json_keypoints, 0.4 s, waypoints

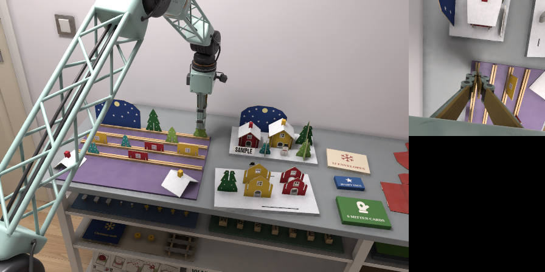R 929 -210 84, 0 0 -100, -100 -3 0, 2. Camera -255 -398 857, 81 12 -57, 18 -98 5
{"arm": {"points": [928.9, -210.1, 204.4, 939.6, -210.1, 84.4, 918.0, -210.7, 84.4]}}

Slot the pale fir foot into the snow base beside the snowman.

{"arm": {"points": [926.3, -211.6, 218.3, 936.4, -211.7, 98.3, 916.4, -212.2, 98.3]}}
